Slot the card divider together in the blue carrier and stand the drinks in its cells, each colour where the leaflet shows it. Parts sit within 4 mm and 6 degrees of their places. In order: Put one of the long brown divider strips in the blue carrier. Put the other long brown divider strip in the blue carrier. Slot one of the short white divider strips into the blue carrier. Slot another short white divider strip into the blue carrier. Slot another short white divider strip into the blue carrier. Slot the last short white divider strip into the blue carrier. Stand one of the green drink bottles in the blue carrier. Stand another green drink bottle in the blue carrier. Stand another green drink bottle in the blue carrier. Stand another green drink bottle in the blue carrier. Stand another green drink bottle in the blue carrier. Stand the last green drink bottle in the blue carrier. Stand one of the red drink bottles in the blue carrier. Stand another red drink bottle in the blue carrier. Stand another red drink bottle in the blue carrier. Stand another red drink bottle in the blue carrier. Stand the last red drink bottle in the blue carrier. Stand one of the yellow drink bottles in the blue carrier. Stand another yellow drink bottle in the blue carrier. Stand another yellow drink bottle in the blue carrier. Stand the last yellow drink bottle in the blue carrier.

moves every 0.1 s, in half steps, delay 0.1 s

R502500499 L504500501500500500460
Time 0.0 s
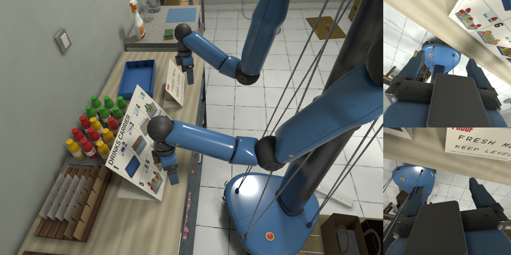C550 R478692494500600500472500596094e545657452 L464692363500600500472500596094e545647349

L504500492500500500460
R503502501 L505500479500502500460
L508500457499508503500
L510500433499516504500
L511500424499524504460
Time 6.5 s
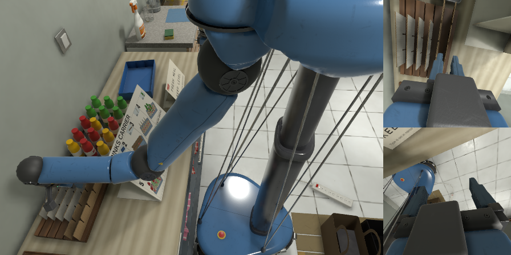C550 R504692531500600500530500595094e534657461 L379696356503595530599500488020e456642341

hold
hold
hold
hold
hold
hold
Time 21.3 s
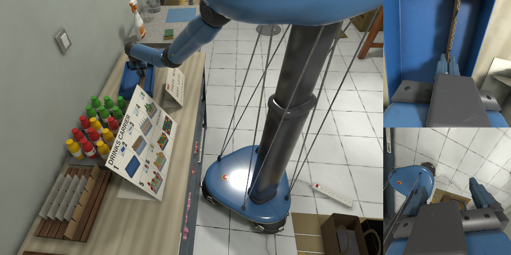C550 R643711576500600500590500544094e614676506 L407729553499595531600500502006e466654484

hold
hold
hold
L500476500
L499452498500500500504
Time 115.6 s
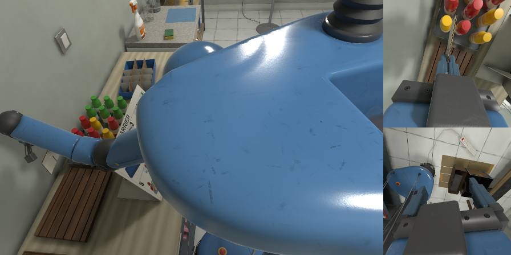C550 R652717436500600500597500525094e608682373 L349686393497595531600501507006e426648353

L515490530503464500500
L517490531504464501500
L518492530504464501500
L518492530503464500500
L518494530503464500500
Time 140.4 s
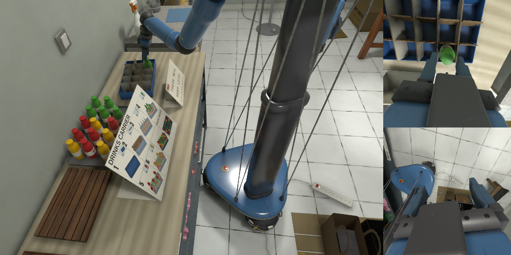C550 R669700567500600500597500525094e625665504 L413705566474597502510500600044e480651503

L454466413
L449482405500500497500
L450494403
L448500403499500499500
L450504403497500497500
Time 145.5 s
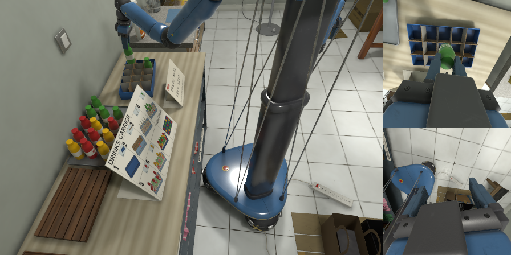C550 R669700567500600500597500525094e625665504 L395680557480598502510500600029e465642505

L514502540
L507500516
hold
hold
hold
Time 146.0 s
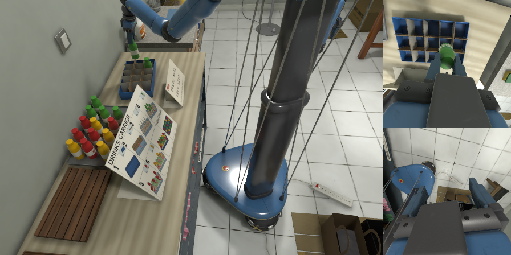C550 R669700567500600500597500525094e625665504 L399681567480598502510500599029e466639510

L500512500
L500528500
L500554500
L499576499
L499590499
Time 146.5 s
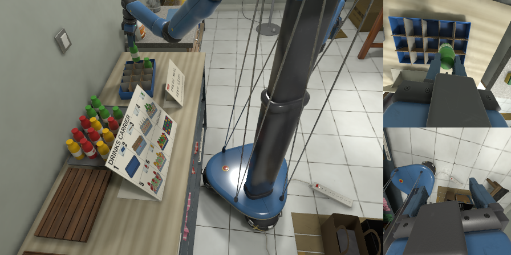C550 R669700567500600500597500525094e625665504 L399688567480598502510500599029e467640510

L500592500
L501582499
L501566499
L501542499
L500520500500500500515
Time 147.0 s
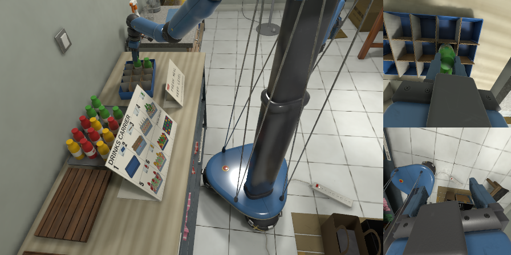C550 R669700567500600500597500525094e625665504 L399711567480598502510500599029e466640510

L500506500
hold
hold
hold
hold
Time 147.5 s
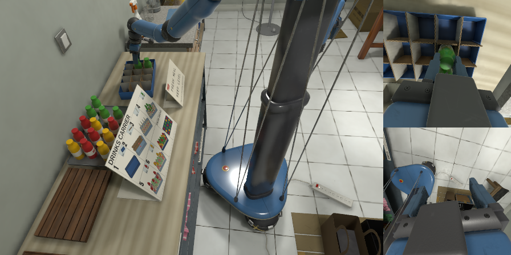C550 R669700567500600500597500525094e625665504 L399714567480598502510500599039e466639511

hold
hold
L501476499
L500452497
L489436483
L478434463
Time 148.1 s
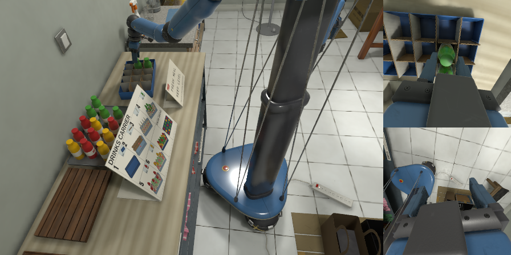C550 R669700567500600500597500525094e625665504 L399709567480598502510500599044e467640510

L464448437501500501500
L452466416
L447482406499500501500
L445492406500500503500
L445500406500500503500
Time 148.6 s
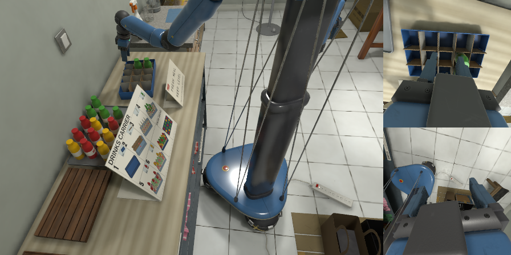C550 R669700567500600500597500525094e625665504 L388696549479598502510500599044e465645500

L445504406
L445506406500498503500
L445510406
L446514405499500504500
L446514407
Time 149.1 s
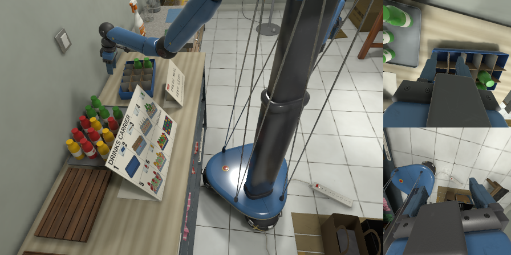C550 R669700567500600500597500525094e625665504 L373698523477597503510499600044e459646488

L447516409500500503500
L446516407
L449518410500500503500
L453518420
L467516440
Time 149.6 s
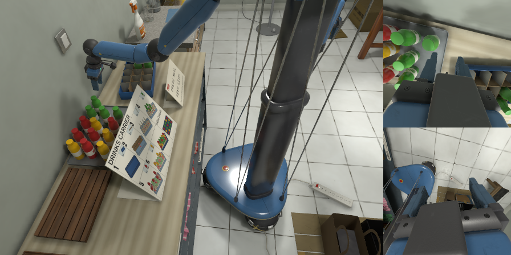C550 R669700567500600500597500525094e625665504 L358703497475597503510500600044e451642478

L478508463
L490502484
L499500496
hold
hold
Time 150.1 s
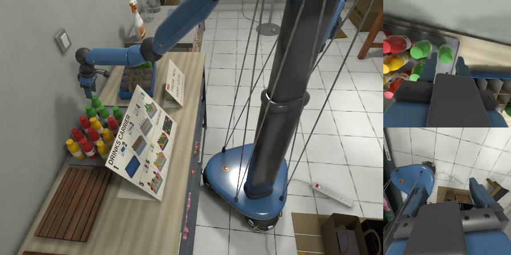C550 R669700567500600500597500525094e625665504 L353705488474597503510500599044e447638475

L501510499
L501522499
L500530500
L500532500500500500494
L500526500
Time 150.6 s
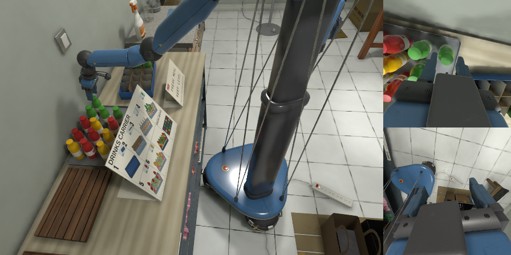C550 R669700567500600500597500525094e625665504 L353709488474597503510500600044e446638475

L500516500
L500508500
hold
L500498500500500500494
hold
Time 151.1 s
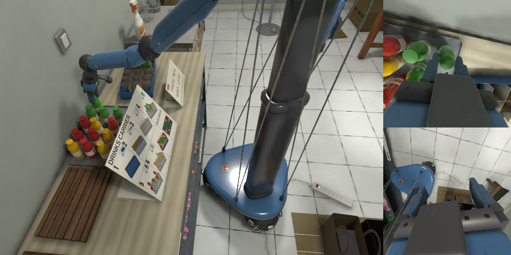C550 R669700567500600500597500525094e625665504 L353714488474597503510500600038e445636475

L500500500500500500494
hold
L501500499500500500494
hold
L500500500500500500494
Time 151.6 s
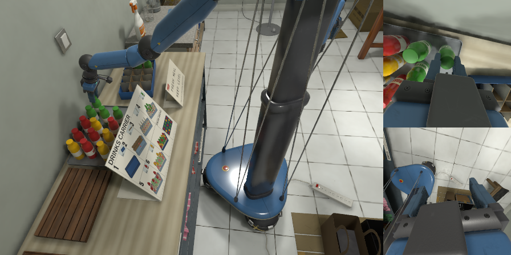C550 R669700567500600500597500525094e625665504 L353714488474597503510500599029e445636475

hold
hold
L500484500
L503466503
L514442514
L529426530
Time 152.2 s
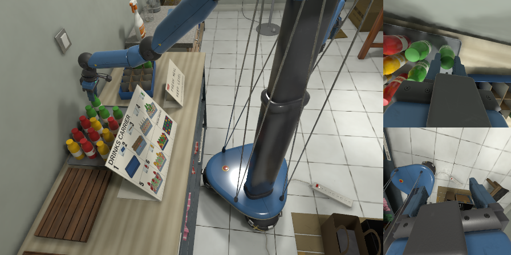C550 R668700567500600500597500525094e625665504 L353710488474597503510500600029e446638475

L547428549
L560438562
L567448572
L570454574
L570460574
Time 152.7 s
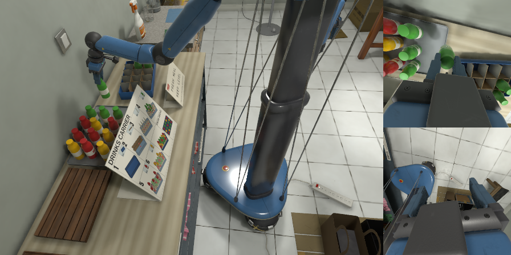C550 R669700567500600500597500525094e625665504 L367693502474597502510500600029e458647479

L571466576
L575470577
L575472577
L574476579
L572480580
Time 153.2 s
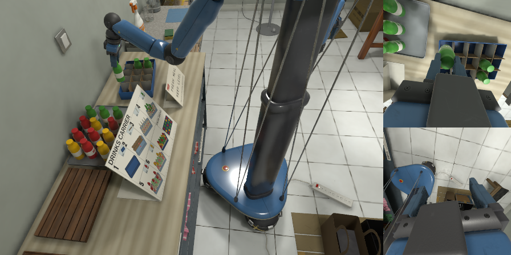C550 R669700567500600500597500525094e625665504 L386684523474597502510500600029e469653487

L574484579
L574488579
L573494574
L567500569
L550502552
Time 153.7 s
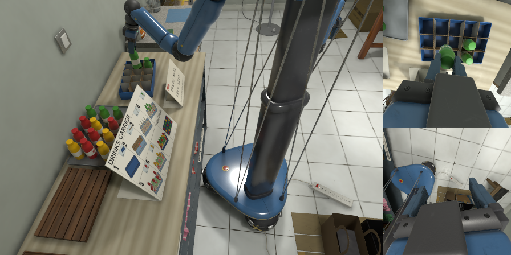C550 R669700567500600500597500525094e625665504 L406680544474597502510500600029e477654494

L531502532
L514502514
hold
hold
hold
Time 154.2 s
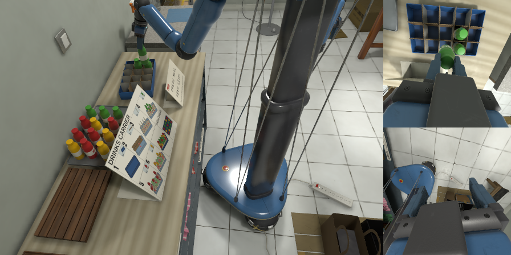C550 R669700567500600500597500525094e625665504 L414681552474597503510500600029e480654497

L500510500
L500528500
L501554499
L500574497
L499588499
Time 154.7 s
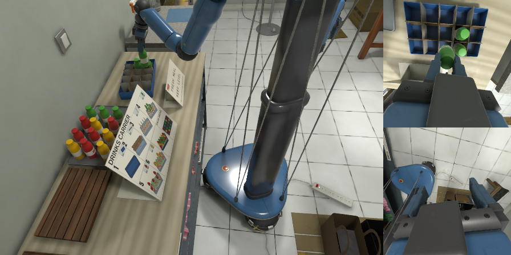C550 R669700567500600500597500525094e625665504 L414688552474597502510500600029e482655496

L500592500
L500582500
L501566499
L501542499
L501522499500500500515
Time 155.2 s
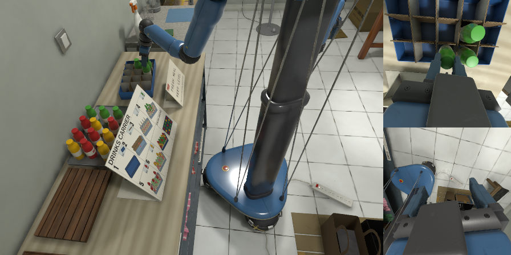C550 R669700567500600500597500525094e625665504 L414711552474597502510500600029e484657493

L500506500
hold
hold
hold
hold
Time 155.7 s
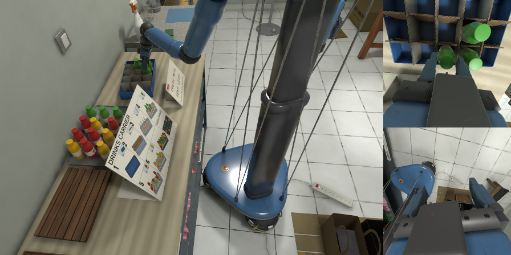C550 R669700567500600500597500525094e625665504 L414713552474597502510500600044e484657493

hold
hold
L501476499
L500452497
L493438482500496500500
L486434460500492500500
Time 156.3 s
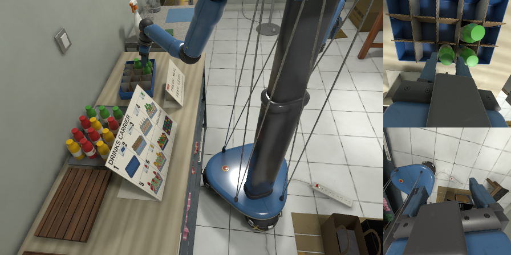C550 R669700567500600500597500525094e625665504 L414707552474597502510500600044e484657493

L478448432501484501500
L472466408500476503500
L467482395499470501500
L465492395499466501500
L466500396497464503500
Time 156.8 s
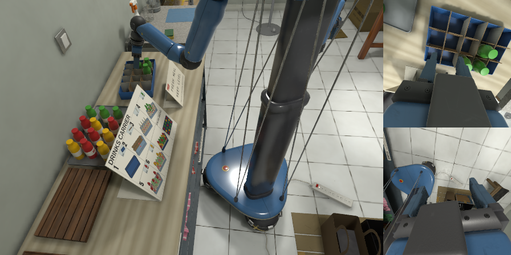C550 R669700567500600500597500525094e625665504 L407696529473596497489499599044e485660486

L467504398499464504500
L469508396499466504500
L467510395497466503500
L466512396497466503500
L466514396497466503500
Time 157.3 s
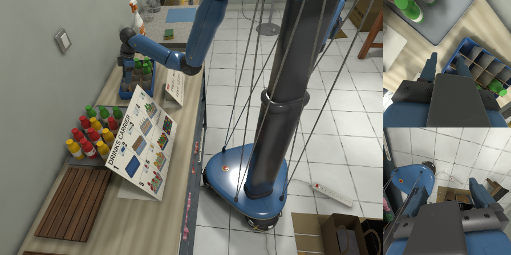C550 R669700567500600500597500525094e625665504 L398698501473595487457500590044e485661477

L469518396499466501500
L470518398499468501500
L470518403497476503500
L471518413497486503500
L480514436499492501500
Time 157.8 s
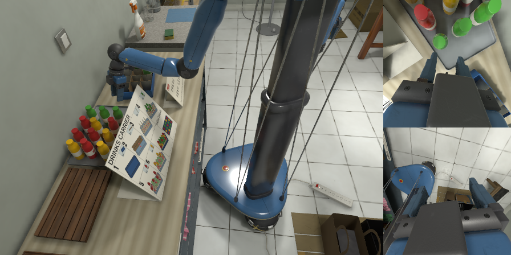C550 R669700567500600500597500525094e625665504 L389703473476595479434500575044e481661471

L488508462
L495504483
hold
hold
hold
